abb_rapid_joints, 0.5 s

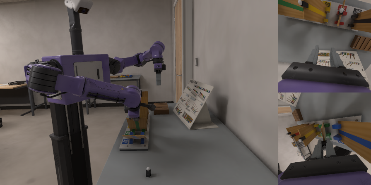R joints 92 31 71 102 120 56 1, 390 51 161, -36 63 -69, 34 -60 -73, 15. L joints 162 86 34 128 60 124 -153, 371 339 297, 0 0 -100, -49 87 0, 38. Torso joints 818. Base. Camera 940 -719 472, -55 81 -19, 83 55 -5
T_ROB_R: MoveAbsJ [91.6,30.8,70.7,101.6,120.2,55.7,1.2], vmax, fine, tool0;
T_ROB_R: g_MoveTo 15.2;
T_ROB_L: MoveAbsJ [162.3,85.7,33.6,128.5,59.8,124.0,-152.6], vmax, fine, tool0;
T_ROB_L: g_MoveTo 38.2;
Set_torso [818.3];
Set_base [0.0,0.0,0.0];

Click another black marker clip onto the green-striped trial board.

T_ROB_R: MoveAbsJ [90.2,28.8,70.2,101.1,119.6,53.4,2.6], vmax, fine, tool0;
T_ROB_R: g_MoveTo 0.0;
T_ROB_L: MoveAbsJ [162.3,85.8,33.6,128.4,59.7,124.1,-152.8], vmax, fine, tool0;
